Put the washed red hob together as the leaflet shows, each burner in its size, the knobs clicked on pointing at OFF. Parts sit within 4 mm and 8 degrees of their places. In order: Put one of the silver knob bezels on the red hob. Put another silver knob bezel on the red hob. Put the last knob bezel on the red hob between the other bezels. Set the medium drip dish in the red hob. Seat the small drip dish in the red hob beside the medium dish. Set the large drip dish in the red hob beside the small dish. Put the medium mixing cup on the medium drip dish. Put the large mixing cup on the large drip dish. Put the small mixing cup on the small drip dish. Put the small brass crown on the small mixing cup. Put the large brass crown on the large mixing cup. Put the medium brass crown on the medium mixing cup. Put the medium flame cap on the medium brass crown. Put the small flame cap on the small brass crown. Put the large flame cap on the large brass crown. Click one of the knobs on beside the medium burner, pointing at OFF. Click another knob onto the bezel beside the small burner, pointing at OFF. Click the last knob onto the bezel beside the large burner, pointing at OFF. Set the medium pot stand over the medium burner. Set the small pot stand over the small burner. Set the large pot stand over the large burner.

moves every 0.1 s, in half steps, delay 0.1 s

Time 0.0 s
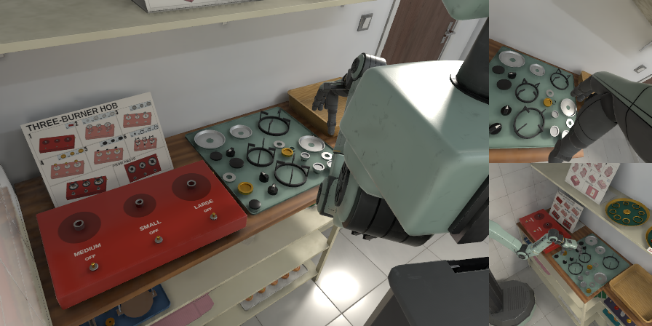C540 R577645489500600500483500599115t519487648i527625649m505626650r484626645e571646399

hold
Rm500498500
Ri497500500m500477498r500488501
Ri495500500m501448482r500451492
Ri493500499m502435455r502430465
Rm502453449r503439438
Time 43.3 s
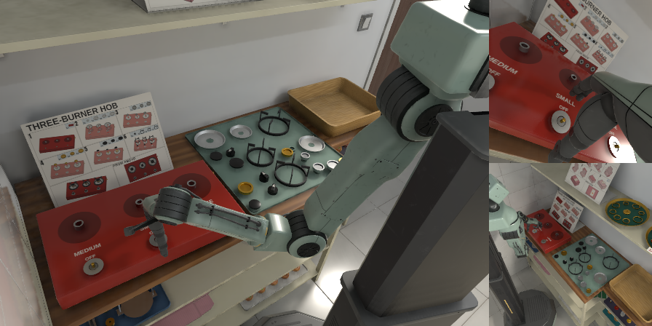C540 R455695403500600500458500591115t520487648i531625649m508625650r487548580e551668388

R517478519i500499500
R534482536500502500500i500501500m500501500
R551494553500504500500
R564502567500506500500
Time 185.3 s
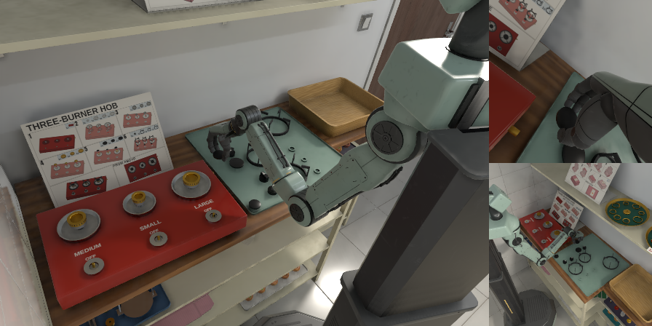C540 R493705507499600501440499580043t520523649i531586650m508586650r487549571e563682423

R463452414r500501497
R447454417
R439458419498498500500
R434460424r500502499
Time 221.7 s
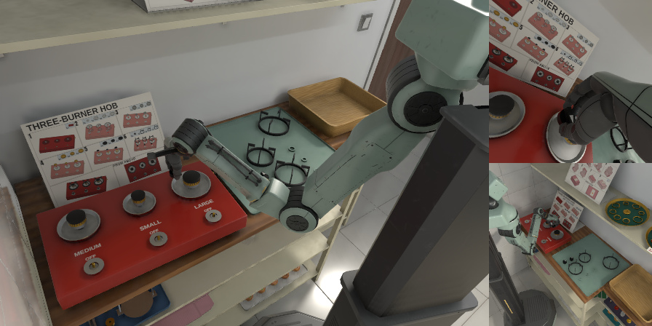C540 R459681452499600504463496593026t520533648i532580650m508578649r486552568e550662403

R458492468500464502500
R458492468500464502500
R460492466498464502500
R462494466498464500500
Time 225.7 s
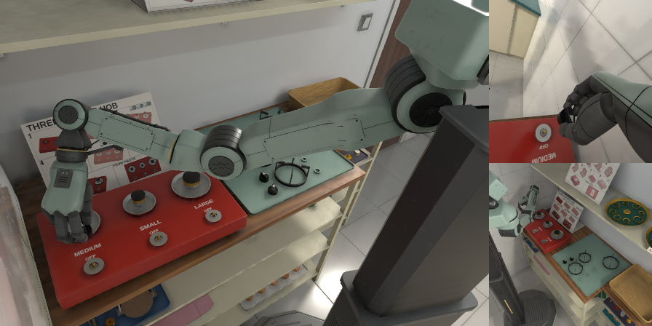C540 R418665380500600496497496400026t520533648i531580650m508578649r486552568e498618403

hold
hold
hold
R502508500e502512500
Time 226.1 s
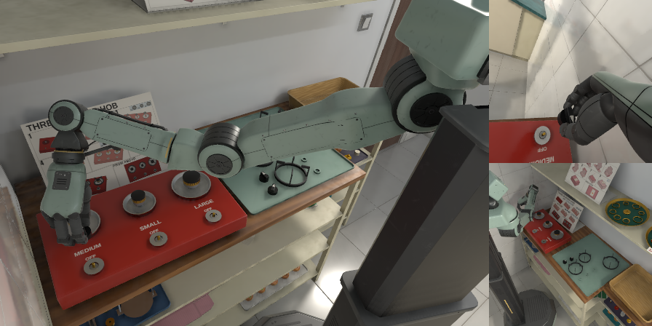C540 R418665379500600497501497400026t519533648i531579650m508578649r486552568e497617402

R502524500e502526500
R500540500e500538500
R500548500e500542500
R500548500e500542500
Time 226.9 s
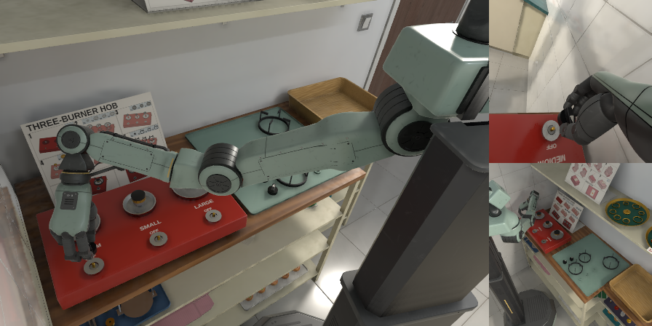C540 R418682379500600497501497400026t519533648i531579650m508578649r486552568e497631402

R500516502e500530500
hold
hold
hold
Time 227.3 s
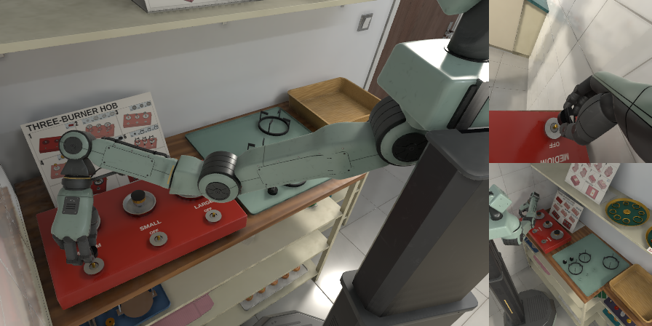C540 R418685379500600496501496400026t519533648i531579650m508578649r486552568e497637402

hold
R500506500
R498520500500502500500
R498536500500504500500
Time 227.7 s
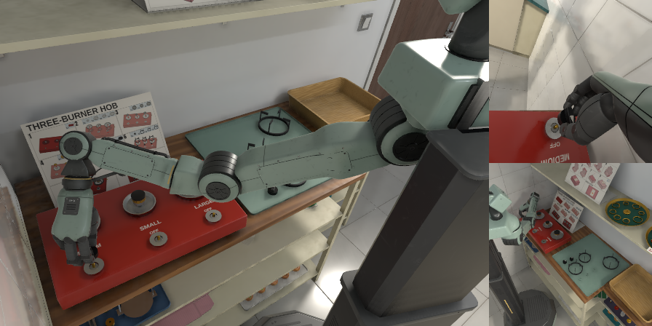C540 R418686379500600497501497400026t519533648i531579650m508578649r486552568e497637402

R498544502500506500500t504532489m500488496
R498542502500506502500
R498532502500504502500
R500526500
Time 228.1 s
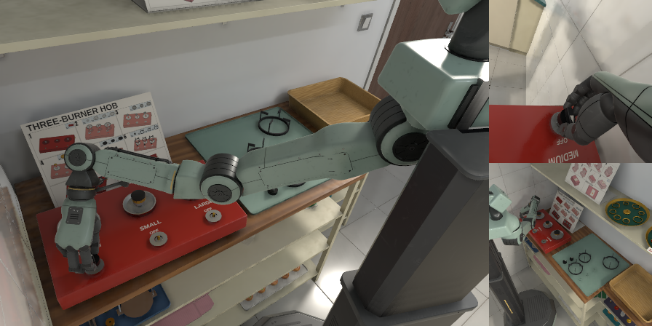C540 R417695379500600497497497400026t519533648i531579650m508578650r486552568e498639402

R500518500
R500512500
R500506500
hold
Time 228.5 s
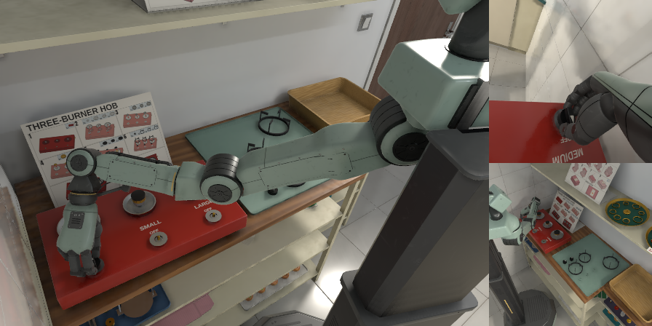C540 R417698379499600497496496400026t519533648i531579650m508578650r486552568e499639402

hold
R500512500
R500522500
R502530500
R502538500i498484495m500486494
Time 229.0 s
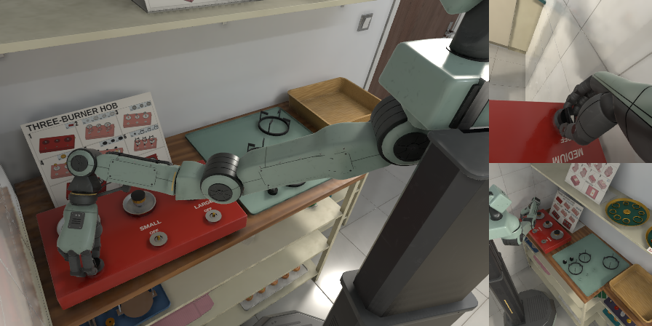C540 R417699379499600496496496400026t519533648i531579650m508578650r486552568e498638402

R500544500
R500546500
R502548500
R502550500
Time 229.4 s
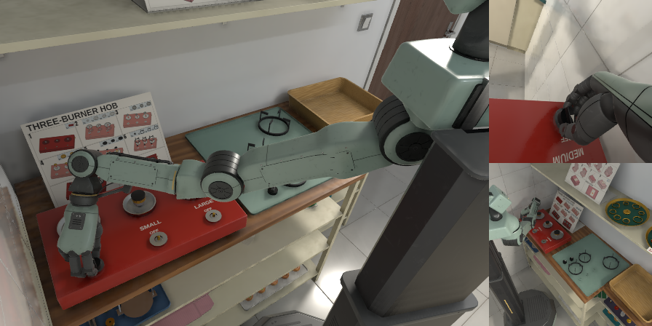C540 R417699379498600496496496400026t520533648i532579649m508577648r486552568e498637403

hold
hold
R502540500
R502528500
R502518500
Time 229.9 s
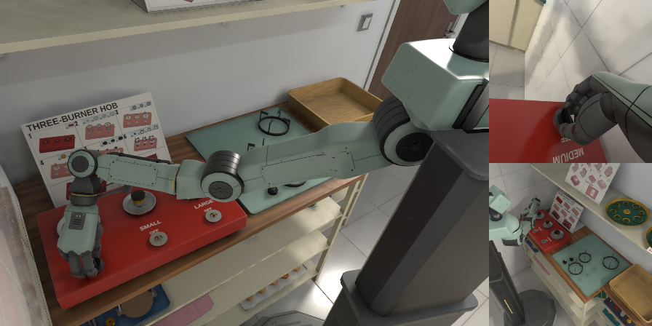C540 R417699379498600496496496400026t520533648i532579649m508577648r486552568e498637403

R502512500
R502506500
R502502500
R502500500
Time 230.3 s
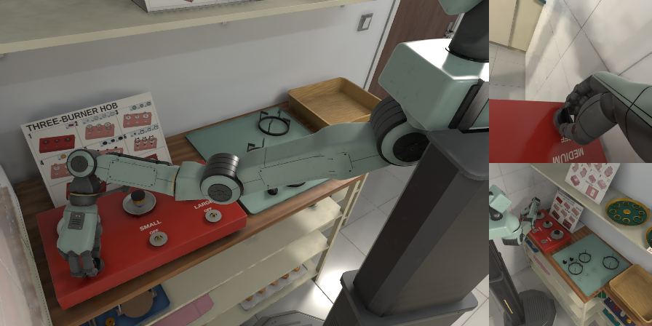C540 R417699379499600496496496400026t520533648i532579649m508577649r486552568e498639403

R502498500
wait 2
R502500500t501517495i498492498m500493497
R502502500t501500500i500499500m500499500
Rt500499500i500501500m500501500
hold
Rt500500499i500501500m500501500
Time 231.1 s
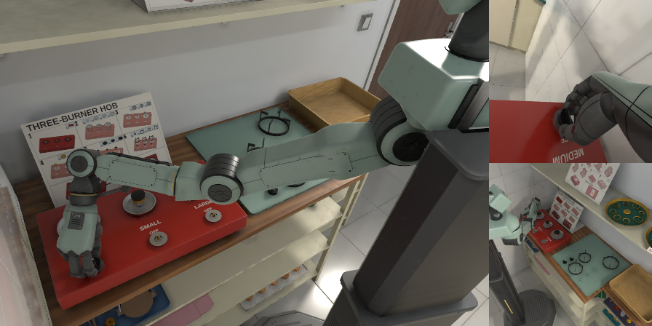C540 R417699379499600496496496400030t519531649i532581650m508579649r486552568e499639402

Ri500501500m500501500
Rt500496500i500505500m500505500r500500501
Rt501491500i499510500m500510500r500498505
Rt500490500i499510500m500512500r500499506
R500496500t500494500i499505500m500507500r500499506
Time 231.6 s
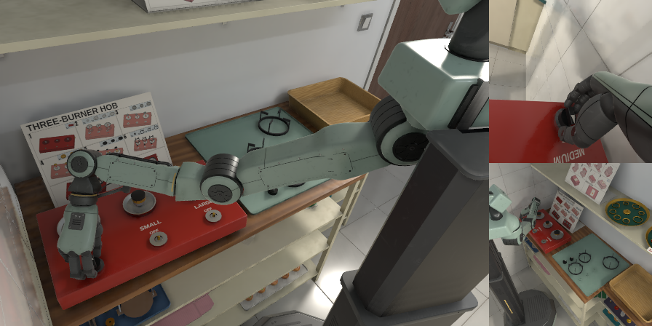C540 R417699379499600497496497400043t520525648i532588650m508587649r487551570e499639402

R500482500r500499506
R500468500r500498505
R502464500i500499500r500498504
R502468500
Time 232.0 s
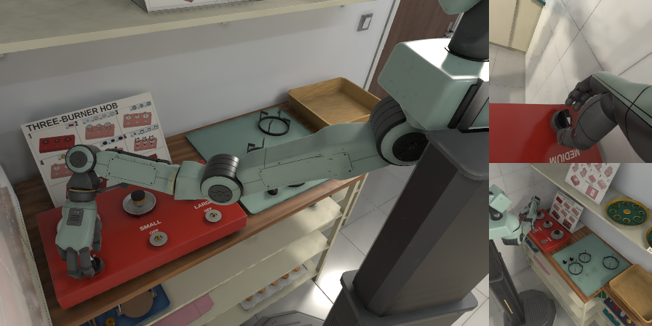C540 R417694379499600497496497400051t519521648i531591650m508591649r487549578e499639402

R500482500
R500494500t500501500r500500501
hold
hold
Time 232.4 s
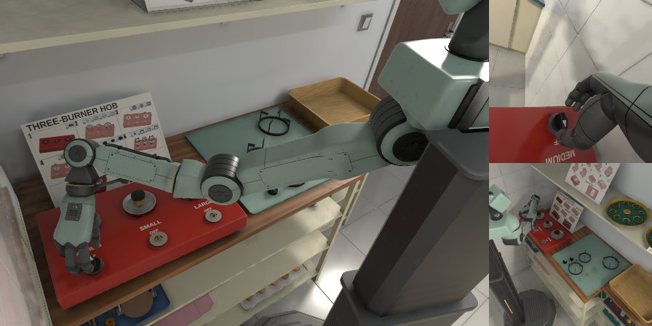C540 R417691379499600497496497400051t519521648i531591650m508591649r487548579e499639402

R511488509500504500500t500503500i500497500m500498500
R525476519500510500500t500506500i500493500m500494500
R540484528500516500500t500509500i500490500m500491500
R548498535500518498500t500510500i500495500m500489500
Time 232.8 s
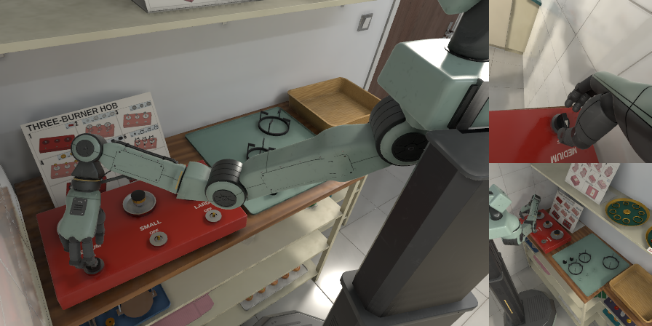C540 R421688382499600497491497400042t519525648i531586650m508588649r487548580e502644403

R552504541500520498500t500503500i500495500m500496500
R559506545500524498500t500502500i500497500m500496500
R567508550500528498500i500499500m500500501
R575508556500530498500t501516496i499493498m500492498r500500498
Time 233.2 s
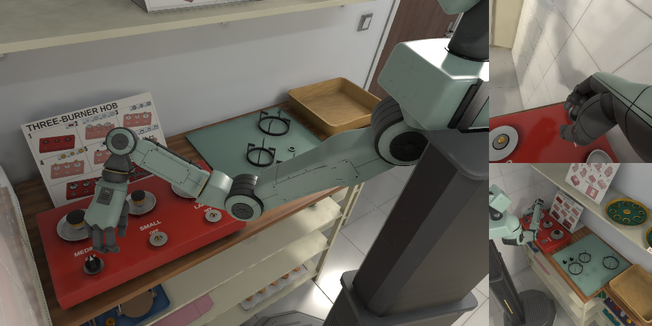C540 R433689392499600497474497404029t519531648i531580650m508580649r487548580e514659407

R581508562500532498500t500500501i500499500m500499500r501500500
R586508565502534498500t500504499i499497499m500497499r500500499
R586510565502534498500t500493502i500503501m500503501r500500501
R586510565500534498500t500497501m500502501
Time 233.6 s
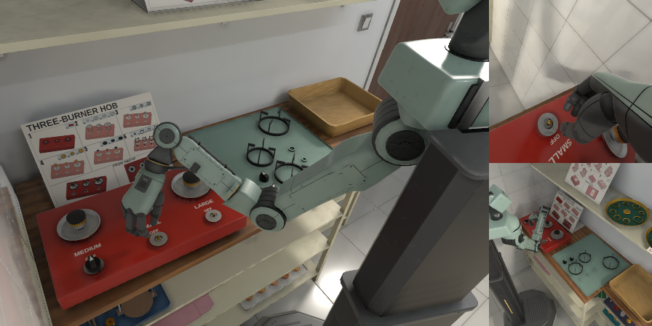C540 R451690406498600498450497413021t520537648i530577649m508577649r487548579e532673410

R586508565500534498500t500497501
R586508565502534498500
R584510566502534496500
R584510568500534496500
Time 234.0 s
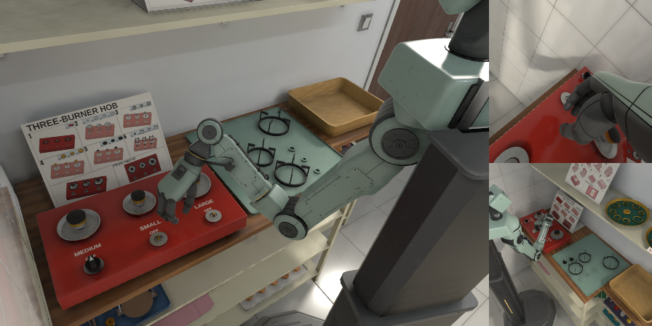C540 R470692420497600498429497430026t519533649i530579650m508579650r487548580e551681411

R586510567502534498500
R586510565502534498500
R584510566502534498500
R584512568502534496500
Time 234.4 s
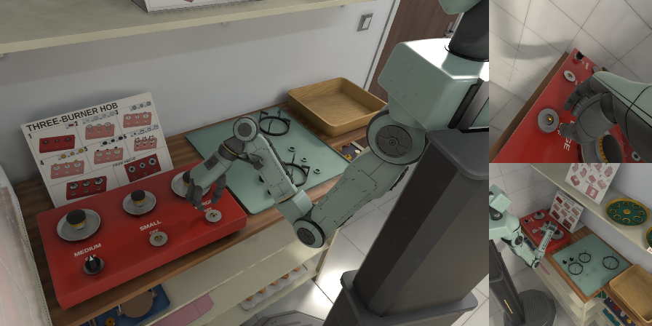C540 R490694435498600499413497451026t519533649i530579650m508579650r487548580e566686409

R584514568500534496500
R584516568500534498500
R584518568502534498500
R586518565502534496500
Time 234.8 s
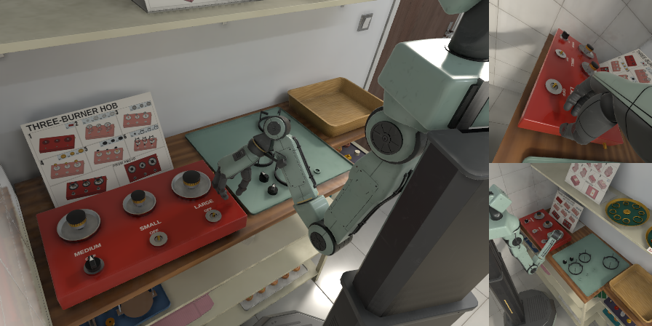C540 R508697449498600499403497476026t519533649i530579650m508579650r487548580e577689405

R586518565502534496500
R584520568502534496500
R584520568502534496500
R580520564502534498500
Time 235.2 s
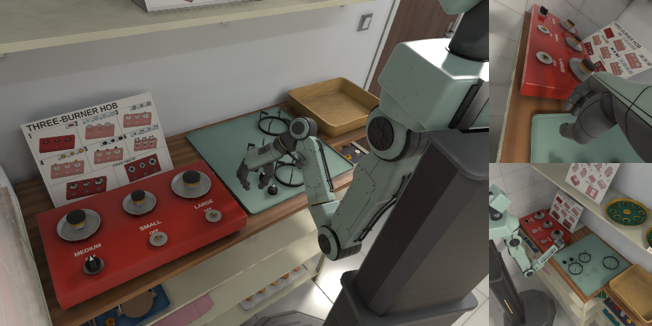C540 R527700463499600499400499502026t519533649i530579650m508579650r487548580e583689401

R573518558502530498500
R561516549502524496500
R546512540500518496500
R527508525500512498500
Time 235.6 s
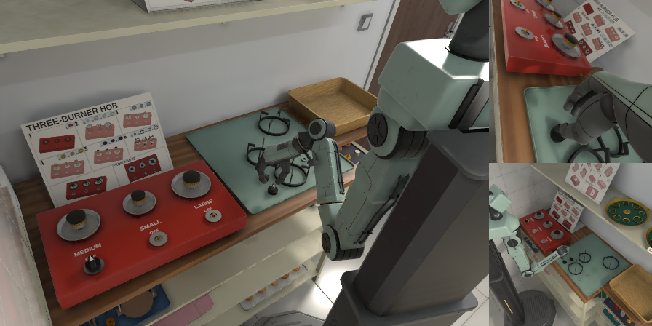C540 R542704475499600499403499523026t519533649i530579650m508579650r487548580e585689399

hold
R500500502502500498500
hold
hold
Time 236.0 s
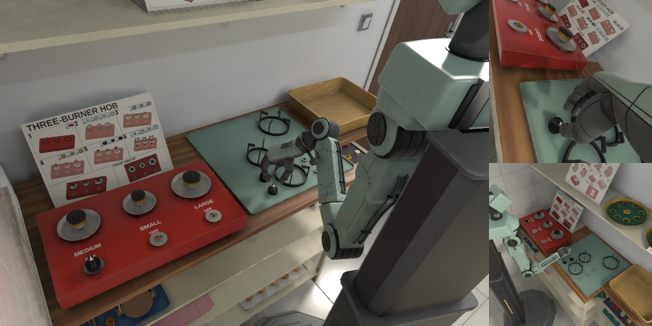C540 R545704477500600500404500526026t519533649i530579650m508579650r487548580e585689400

hold
R500512500500502500500
R500522500
R500530500500502500500
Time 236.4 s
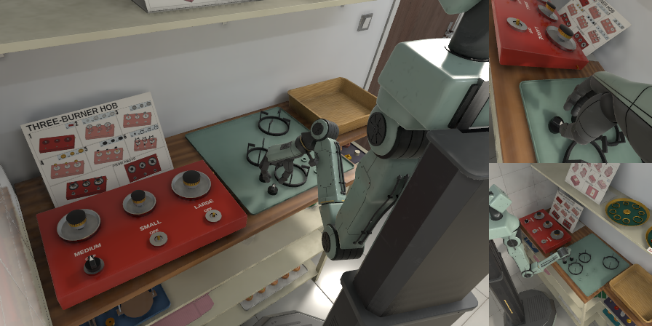C540 R545706477500600500404500527026t519533649i530579650m508579650r487548580e585689400

R500534500
R500530500
R500522500
R500516500
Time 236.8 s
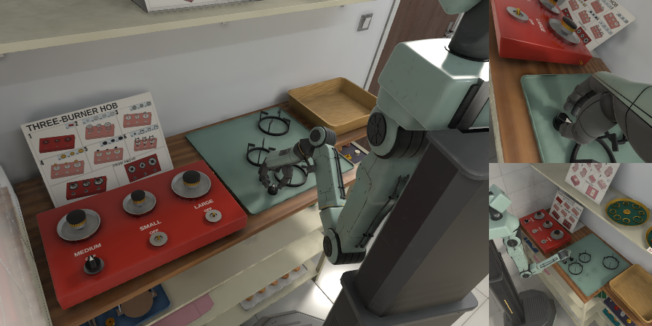C540 R545713477500600499404500528026t519533649i530579650m508579650r487548580e586690396

R500510500
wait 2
R500500500
hold
Rt500503500i500499500m500498500
Rt500506500i500496500m500495500
hold
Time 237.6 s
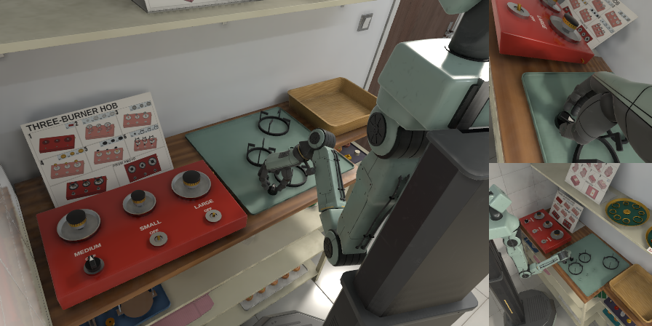C540 R545715477500600500404500528026t519534649i530579650m508579650r487548580e586690395

Rt500505500i500496500m500495500
Rt500505500i500496500m500495500
Rt500500499i500496500m500499500
Rt500500499i500495500m500500499
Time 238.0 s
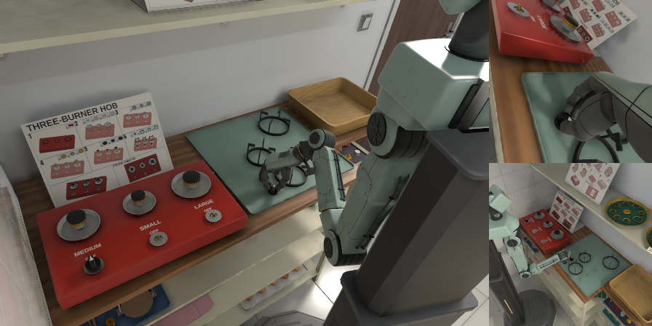C540 R544715477500600500404500528016t520539649i530574650m508574650r487548580e586690395

Ri500495500
Ri500495500
Ri500499500
Rt501510497i499496498m500495498r500500498
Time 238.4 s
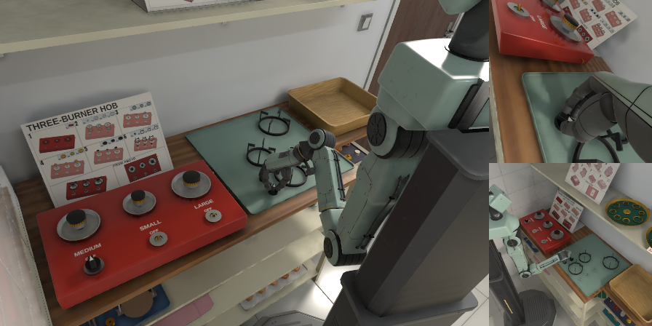C540 R545715477500600500404500528014t519538648i531569650m508574650r487548580e586690395

Rt502519494i498492496m499491496r500500496
R500498498t503525491i498488495m499489495
R494482494500498500500r500500496
R485466487500496500500m500494498r500500497
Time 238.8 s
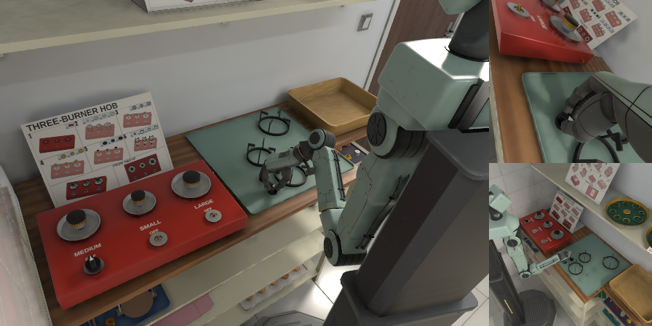C540 R545715477500600500404500528010t519540648i531570650m507569647r487549576e586690395

R467460474500492500500m500493498r500500497
R448462457500486500500t502521493r500501497
R435462445500482500500i497486495m500492497r500501497
R427462440500480500500
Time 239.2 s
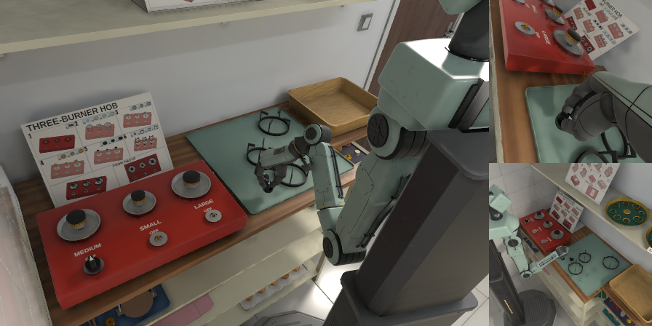C540 R537707471500600500402500521008t520542647i531570650m508569648r487549572e585690396

R425462440500478500500i497487495r500501497
R425462440498478502500
R425462440498480502500
R424466438498480502500m499492496r500501498
